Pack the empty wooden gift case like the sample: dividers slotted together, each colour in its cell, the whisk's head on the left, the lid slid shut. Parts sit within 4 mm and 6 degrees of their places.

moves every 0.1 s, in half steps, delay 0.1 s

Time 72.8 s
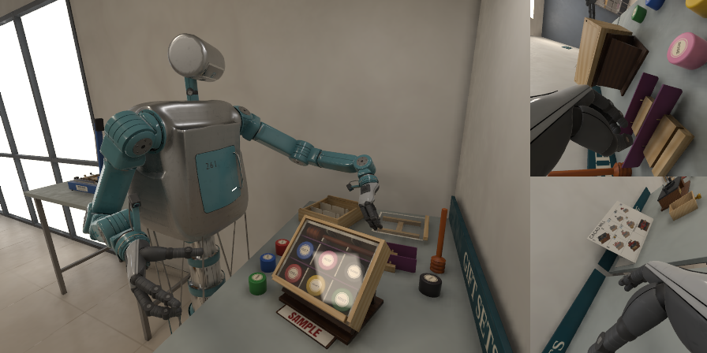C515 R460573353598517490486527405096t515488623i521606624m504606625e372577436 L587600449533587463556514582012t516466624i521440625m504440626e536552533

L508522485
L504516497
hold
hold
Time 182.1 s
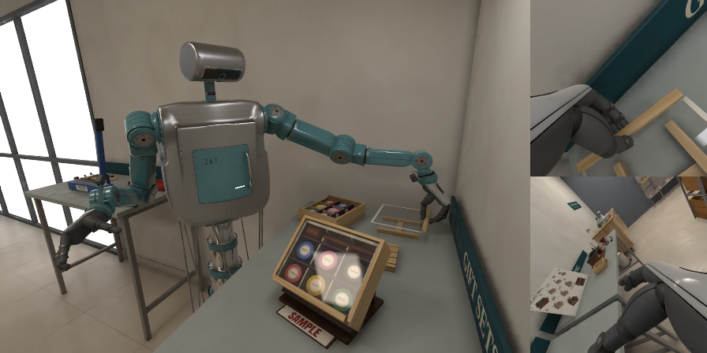C515 R395573387574517435433527430096t515488623i521606624m504606625e372577506 L645608477474595516419470550011t515468624i522444626m504442625e574546514

L500456500
L500468500
L499482499
hold
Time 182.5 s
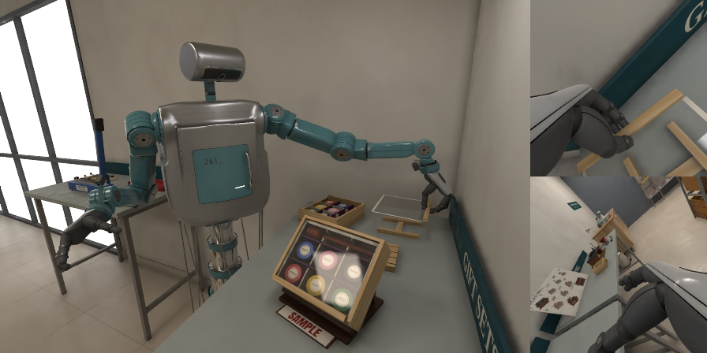C515 R395573387574517435433527430096t515488623i521606624m504606625e372577506 L645599477473595517419468550011t515468624i522444626m504442625e575544515

hold
hold
L493494498496496501500
L483488497492492500500
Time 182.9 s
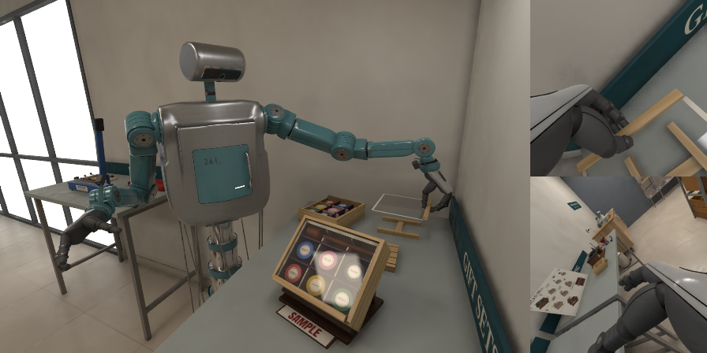C515 R395573387574517435433527430096t515488623i521606624m504606625e372577506 L644598477473595517419468550011t515468624i522444626m504442625e575544515

L466478494483488497500
L452470490475484497500
L444464487472482497500
L442462486470480495500t503485496m500504499
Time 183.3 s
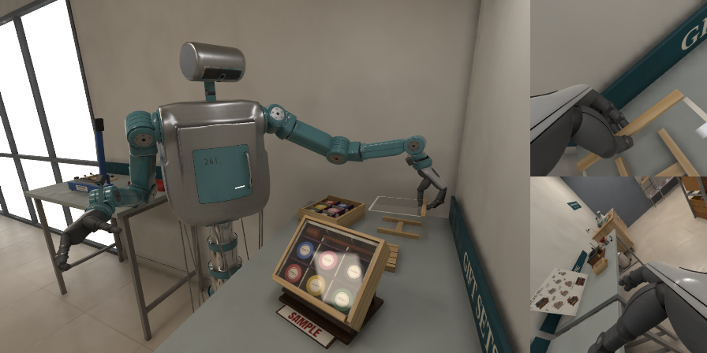C515 R395572387574517435433527430096t515488623i521606624m504606625e372577506 L638594475474597503415476546011t515468624i522444626m504442625e572551527

L438462485469482494500
L438460485468482492500
L438460485468484492500
L437462486469484491500
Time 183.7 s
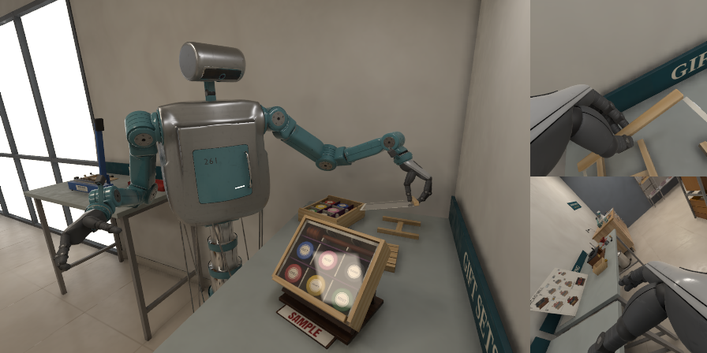C515 R395573387574517435433527430096t515488623i521606624m504606625e372577506 L626586471481596478408490538011t515469625i522444626m504442625e563561539

L435462484468486489500
L434460483466488488500
L432460482466492488500
L431460483468494487500
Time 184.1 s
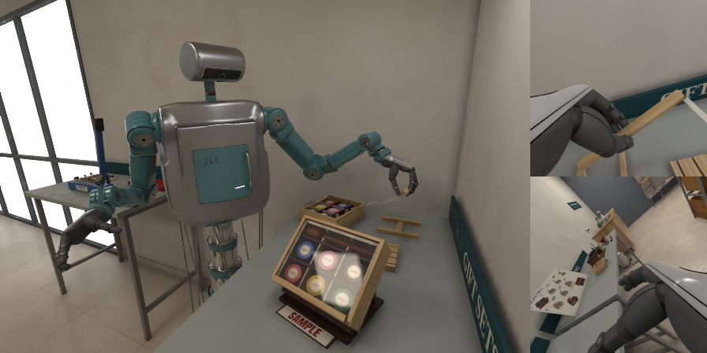C515 R395573387574517435433527430096t515488623i521606624m504606625e372577506 L613577467493589454404507528011t515469625i522444626m504442625e550572543

L431460483468496487500
L431460480465498487500
L431462480465502487500
L432462482466504485500
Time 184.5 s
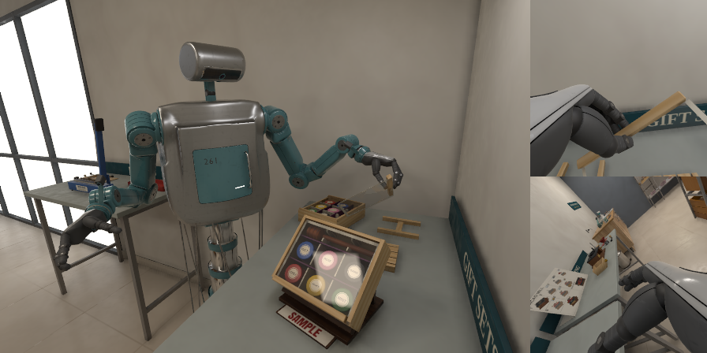C515 R395573387574517435433527430096t515488623i521606624m504606625e372577506 L599569462504575434405523520011t515469625i522444625m504442625e534581543

L434462483468508487500
L435462482466510488500e443504527
L437462480465512489500t504484495i499508497e462490550
L438464482466514491500e469486552
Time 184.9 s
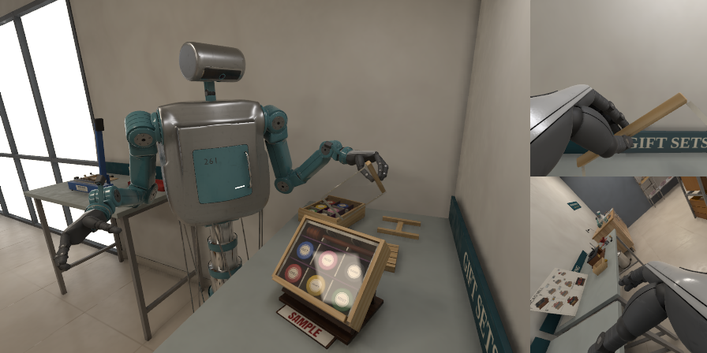C515 R395573387574517435433527430096t515488623i521606624m504606625e372577506 L585560458508556417409538517011t514469624i522444625m504442625e518585545

L440466483466516491500e481482549
L441466482466518491500e488482542
L444466482468520492500e496484534
L447468482468522495500e504486527
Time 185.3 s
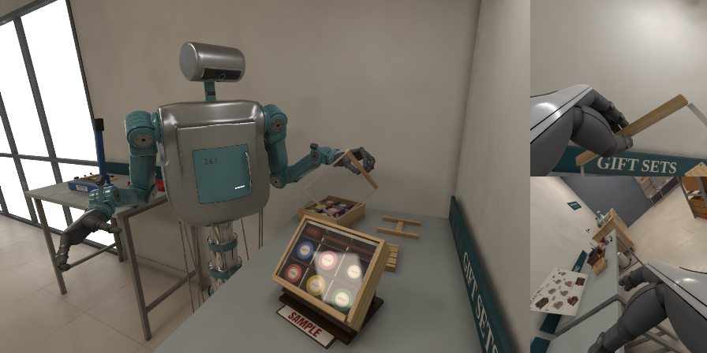C515 R395573387574517435433527430096t515488623i521606624m504606625e372577506 L571551453501534406414549516010t514468624i522444625m504441626e513582555

L449470482469522497500e515484524
L449470482469522497500t505485495m500506497e528484523
L449470482470522498500
L451470483469522499500
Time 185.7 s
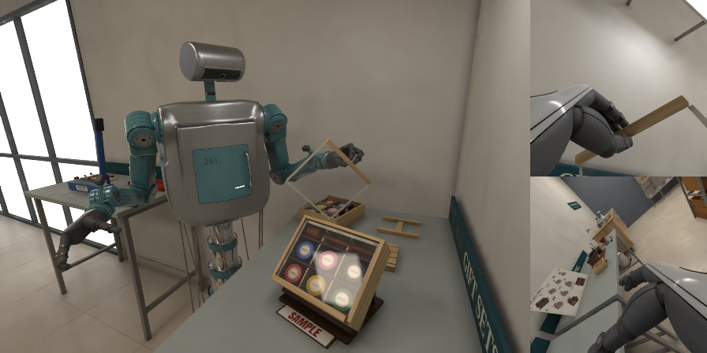C515 R395573387574517435433527430096t515488623i521606624m504606625e372577506 L560544449487512402419556517010t514468624i522444625m504441626e516579560

L454470483470522501500
L456474484473522501500
L468478487479516501500
L478486491487510501500
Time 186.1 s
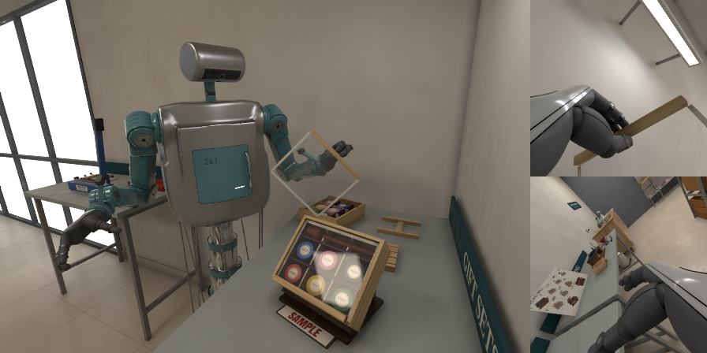C515 R395573387574517435433527430096t515488623i521606624m504606625e372577506 L549537446472491405422560518010t515468624i522444625m504441625e525576561

L489494497494506500500
L496498498
hold
hold
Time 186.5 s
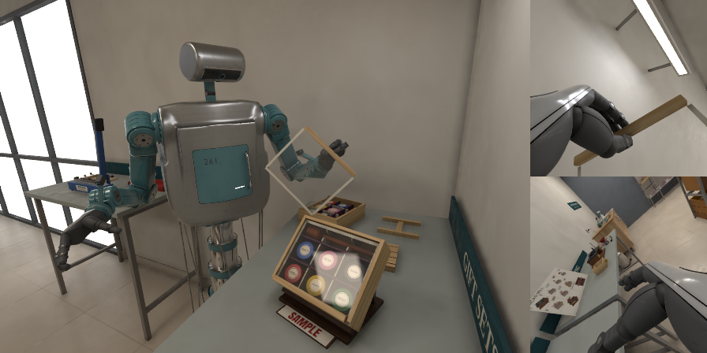C515 R395572387574517435433527430096t515488623i521606624m504606625e372577506 L546535445467485407423561518010t515467624i522444626m504441625e528576560

hold
L501498501499500501500 B500499502
Lt506486496 B501496509
L500500500 B501491518
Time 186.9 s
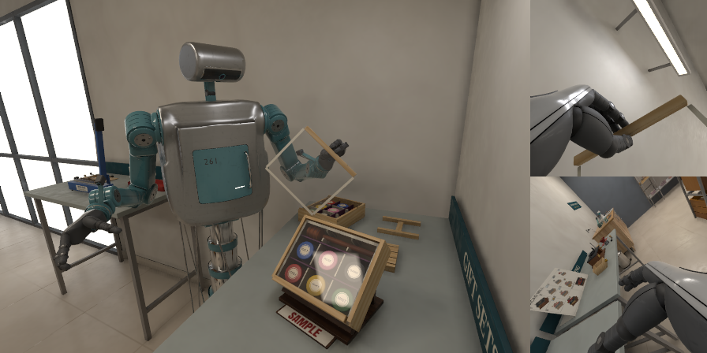C515 R395572387574517435433527430096t515488623i521606624m504606625e372577505 L546535445467485407423561518010t515467624i522444626m504441625e528576560

B502486528
B502482537
B503478545
B504474552
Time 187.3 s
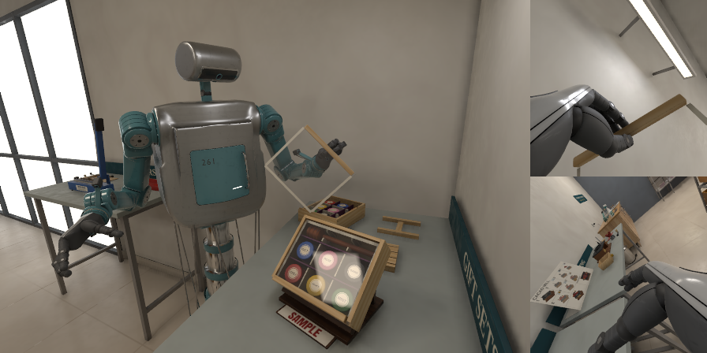C515 R400573380579517441439527425096t515488623i521606624m504606625e368577496 L546535450475485404421561511010t516467624i522444626m504442625e518576563

B505471559
B505468565
B506466570
B506464574
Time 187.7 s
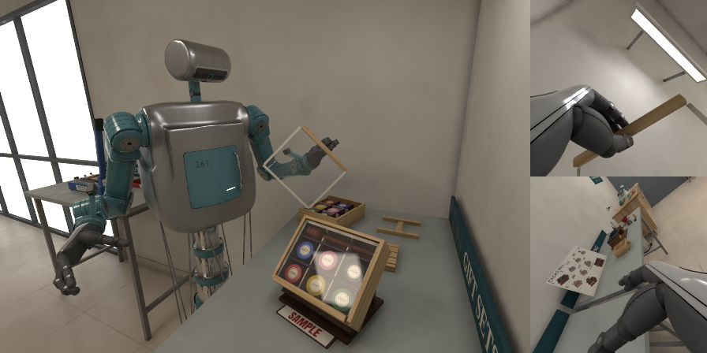C515 R413573366589517457454527416096t515488623i521606624m504606625e360577475 L544535461492485401421561497010t516467624i522444626m504442625e497576568

B506463577
B507462579
B507462579
B507462579
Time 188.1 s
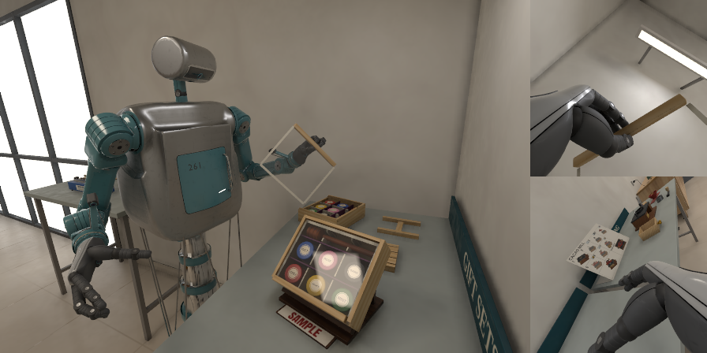C515 R434572352596517479475527407096t515488623i521606624m504606625e357577445 L539535475515485402423561479010t516467624i522444626m504442625e467576568

B507463577
B506464574
B506466570
B505468565
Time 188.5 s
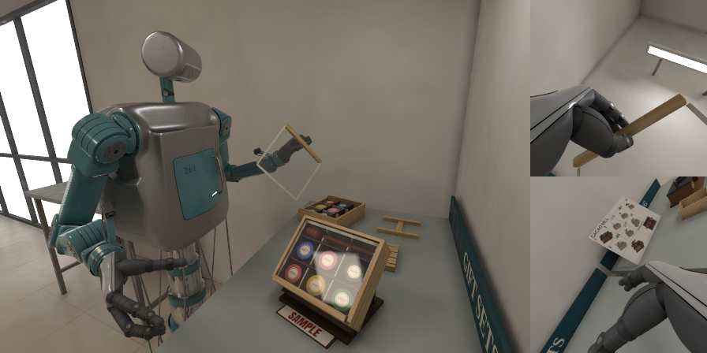C515 R458573343599517502498527404096t515488623i521606624m504606625e361577415 L530535488538485409431561461010t516467624i522444626m504442625e439576560

B505471559
B504475553
B503478545
B502482537
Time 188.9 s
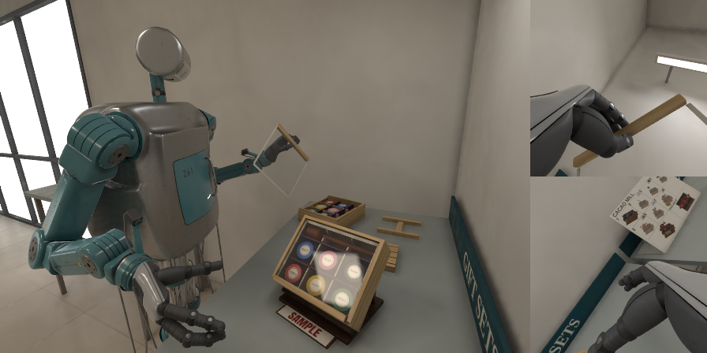C515 R477573340596517520516527405096t515488623i521606624m504606625e368577393 L521535495555485418439561449010t516467624i522444626m504442625e418576550

B502487528
B501491519
B500495509
hold
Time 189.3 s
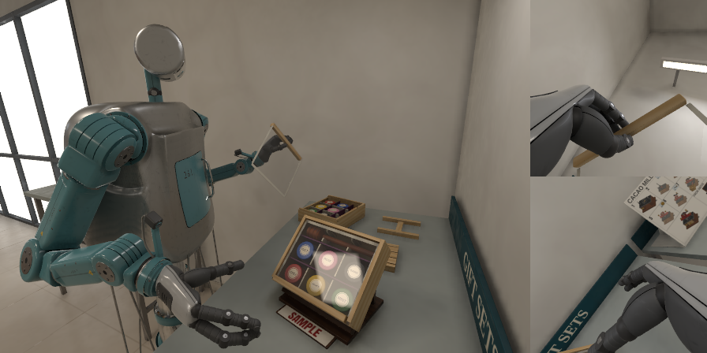C515 R487573340594517529524527407096t515488623i521606624m504606625e374577383 L517535499562485423444561443010t516467624i522444626m504442625e409576544

hold
hold
hold
hold
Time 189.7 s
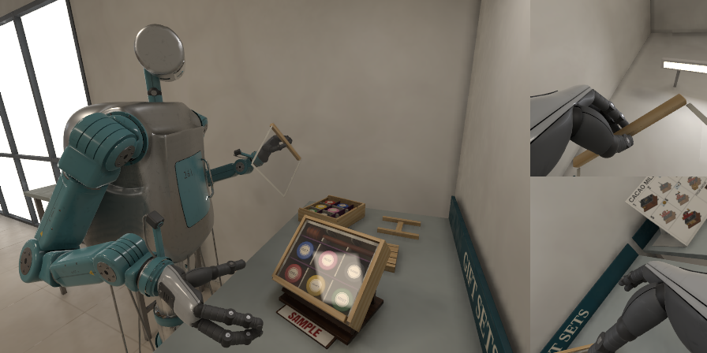C515 R487572340594517530525527407096t515488623i521606624m504606625e374577382 L517535499562485423444561443010t516467624i522444626m504442625e409576544

hold
hold
L511490505
L525476509
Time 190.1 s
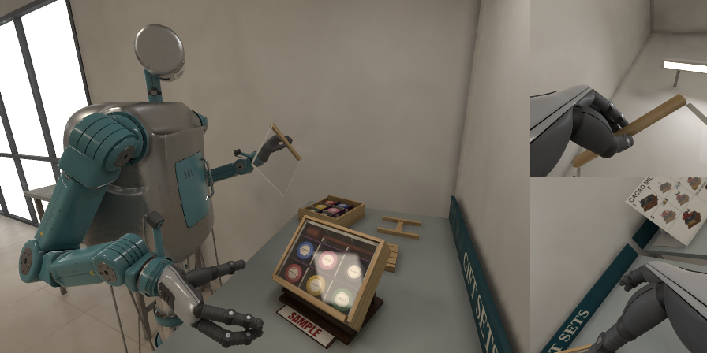C515 R487573340594517530525527407096t515488623i521606624m504606625e374577382 L517535499562485423444561443010t516467624i522444626m504442625e409576543

L545456516t504486496
L562442523
L567438528501496502500
L564444533504490507500
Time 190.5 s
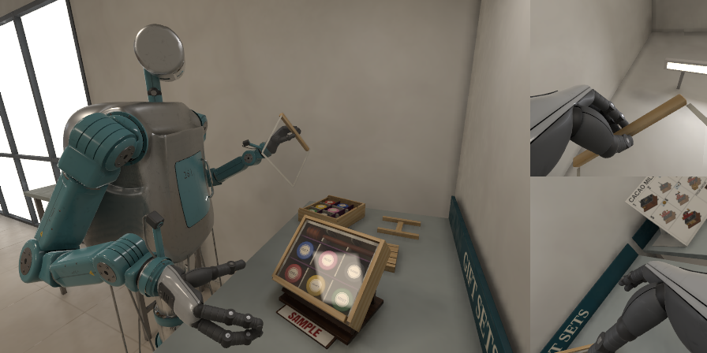C515 R487573340594517530525527407096t515488623i521606624m504606625e374577382 L527525503562485423444561443010t516468624i522444626m504442625e420579543

L552460539507484514500
L541478542509478519500
L528494543511472521500
L516506540510470523500
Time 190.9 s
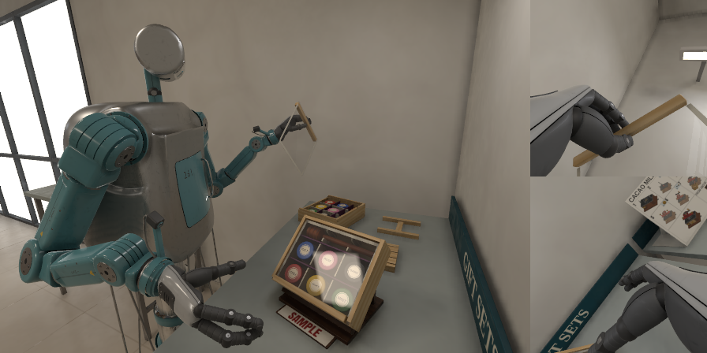C515 R487573340594517530525527407096t515488623i521606624m504606625e374577382 L538519511572497431445558440010t515468624i522444626m504442625e435583536

L507516537510470523500
L500522533508472525500
L498526532508472525500
L498526531508472525500
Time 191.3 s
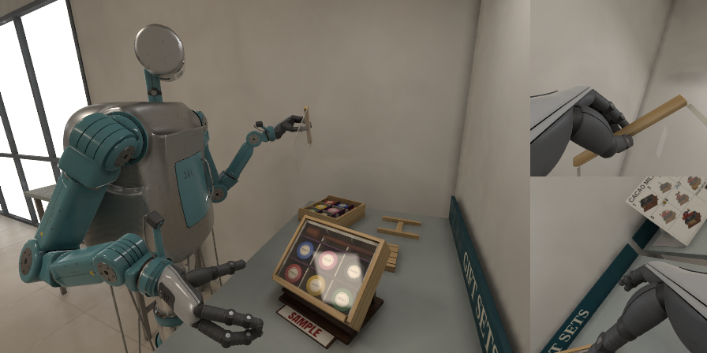C515 R487573340594517530525527407096t515488623i521606624m504606625e374577382 L540523520584515448449553433010t515468624i522444626m504442625e441586527

L498526531506472524500
L498526531504474526500e515498498
L500526531501474527500e517494515
L500526533501472527500e523494508
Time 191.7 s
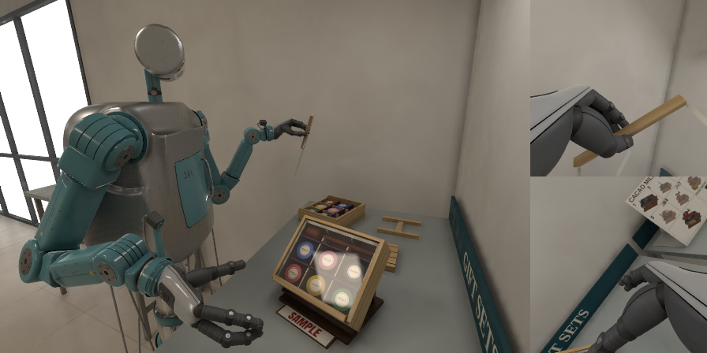C515 R487573340594517530525527407096t515488623i521606624m504606625e374577382 L539529527588533466454547425010t515468624i522444626m504442625e444587523

L500526531502472525500e531496494
L501526529499472527500e536494489
L500526531497472526500e538492489
L500526533497472526500
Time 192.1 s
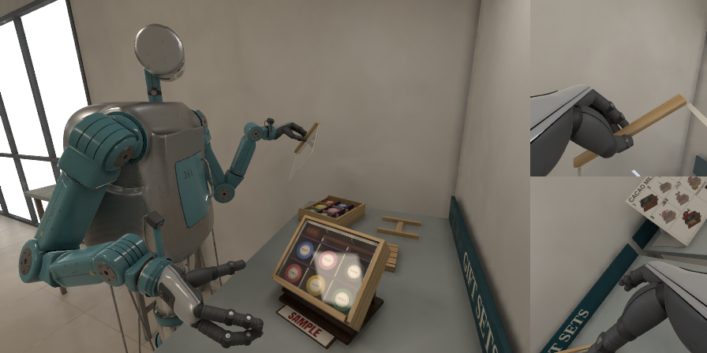C515 R487572340594517530525527407096t515488623i521606624m504606625e374577382 L539536535585549484462539416010t515468624i522444626m504442625e449585523

L500526531495474526500
L502526532493474525500
L502526532491472525500
L501526533491472525500
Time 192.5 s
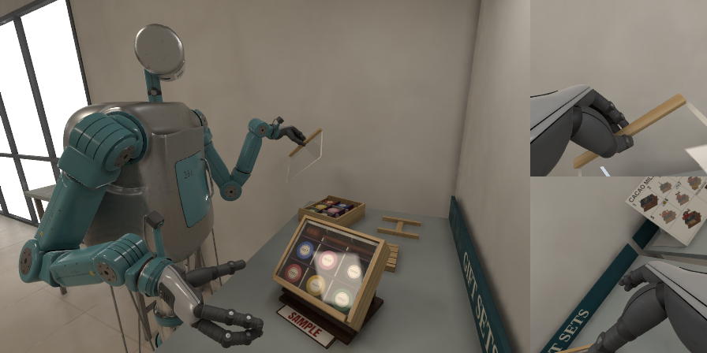C515 R487573340594517530525527407096t515488623i521606624m504606625e374577382 L539542542577564498473529408010t515468624i522444626m504442625e457583521

L501526533489472524500
L501528533489472524500
L500528533488472524500e536482489
L498530532486474523500e534482488
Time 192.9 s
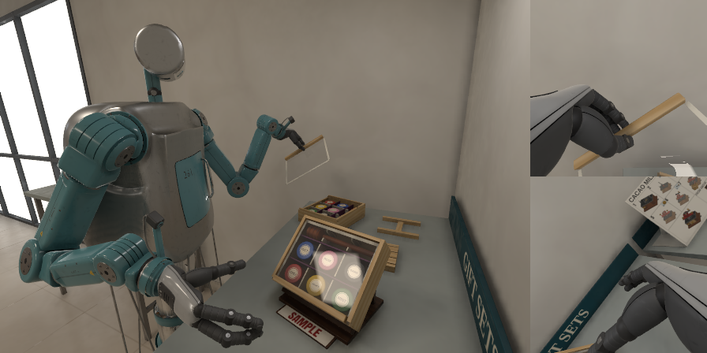C515 R487573340594517530525527407096t515488623i521606624m504606625e374577382 L539549550564577508489519402010t516468624i522444625m504442625e466579520

L498532532484474521500e531484492
L498534532484472521500e529484499
L496532532484472521500
L495532534482472520500
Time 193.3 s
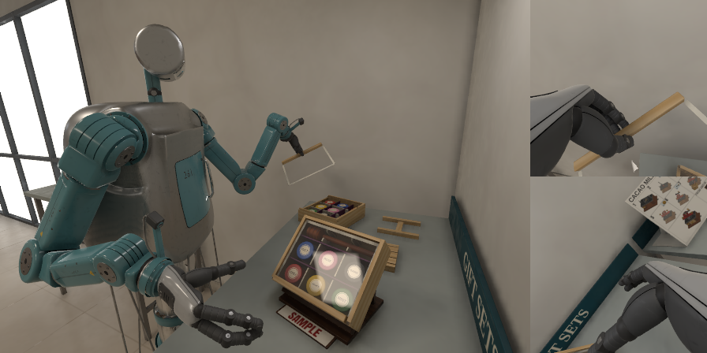C515 R487573340594517530525527407096t515488623i521606624m504606625e374577382 L538556557549587509506507400010t516469624i522444625m504442625e472576518

L491536533483472518500
L487542532481472516500
L480548528479474515500e513492489
L474554526477474515500t503484495i499507497m500504499e512494478
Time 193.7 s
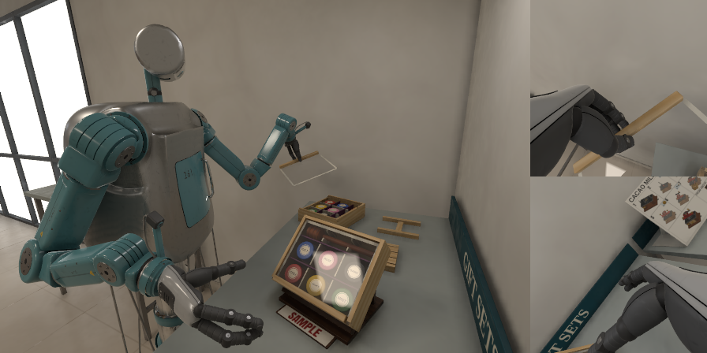C515 R487573340594517530525527407096t515488623i521606624m504606625e374577382 L535565564536593506527496404010t516469625i522444625m504443625e477572519

L472556526478472513500e512494478
L472556528478472513500e512492485
L466562526478472513500e506494491
L461566523477472510500e502498494
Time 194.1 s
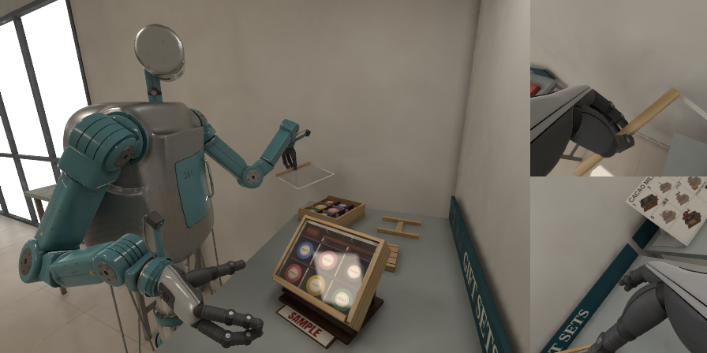C515 R487573340594517530525527407096t515488623i521606624m504606625e374577382 L529577569526596496546484413010t517468624i521443625m504443625e479571515

L455572521477472510500e494506498
L451576520477474508500t501484495i499508497e489510503
L454574517480478507500
L463566513484482504500
